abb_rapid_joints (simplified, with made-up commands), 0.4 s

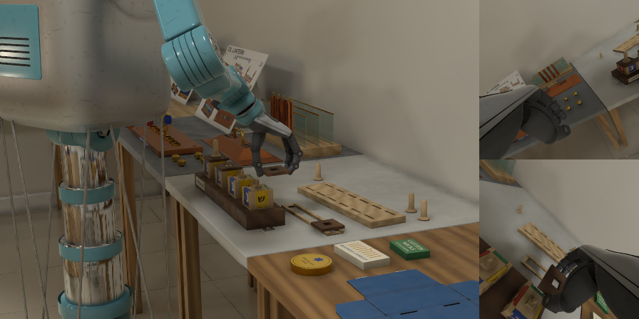R joints -43 42 -4 131 -12 -62 74, 229 -362 120, 1 0 -100, 86 -52 1, 49, tips 15 14 124, 21 78 125, 4 79 125. L joints -18 72 -11 130 43 -38 32, 338 285 217, 0 -15 -99, -94 34 -5, 12, tips 15 -33 124, 21 -60 126, 4 -61 125. Torso joints 438. Base. Camera -1142 -1380 553, 75 61 -23, 63 -78 -3
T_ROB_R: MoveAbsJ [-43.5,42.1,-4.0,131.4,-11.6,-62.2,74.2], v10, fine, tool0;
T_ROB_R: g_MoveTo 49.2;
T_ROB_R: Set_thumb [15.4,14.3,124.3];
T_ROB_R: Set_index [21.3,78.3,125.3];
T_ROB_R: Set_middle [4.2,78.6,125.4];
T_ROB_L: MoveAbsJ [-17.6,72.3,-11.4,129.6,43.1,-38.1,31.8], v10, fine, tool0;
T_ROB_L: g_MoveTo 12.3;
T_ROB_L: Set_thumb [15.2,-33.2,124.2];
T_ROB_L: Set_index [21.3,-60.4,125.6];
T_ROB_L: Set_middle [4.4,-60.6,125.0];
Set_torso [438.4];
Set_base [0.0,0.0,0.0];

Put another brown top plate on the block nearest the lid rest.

T_ROB_R: MoveAbsJ [-44.4,35.6,-9.1,130.7,-20.4,-62.0,75.0], v150, fine, tool0;
T_ROB_R: g_MoveTo 34.4;
T_ROB_R: Set_thumb [16.2,27.9,122.4];
T_ROB_R: Set_index [21.1,69.5,124.3];
T_ROB_R: Set_middle [4.2,73.0,124.4];
T_ROB_L: MoveAbsJ [-17.6,72.3,-11.4,129.7,43.1,-38.2,31.8], v10, fine, tool0;
T_ROB_L: g_MoveTo 11.9;
T_ROB_L: Set_thumb [15.3,-32.7,124.2];
T_ROB_L: Set_index [21.3,-61.1,125.6];
T_ROB_L: Set_middle [4.4,-60.7,125.0];
Set_base [0.0,-0.1,0.0];
